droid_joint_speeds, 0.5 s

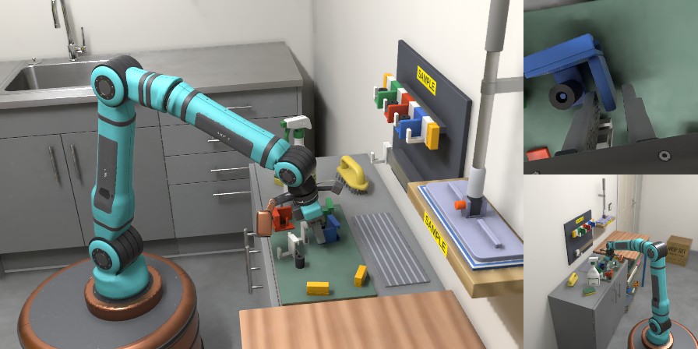R joints 34 8 104 12 56 137, 660 -361 841, 26 2 -96, 6 -100 0, 24. Base. Camera 385 -1684 1730, 9 88 -46, 99 -12 -5

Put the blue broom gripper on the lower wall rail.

[0.00, 0.01, 0.01, 0.01, -0.02, -0.01, 1.00, 0.000, 0.000, 0.000]
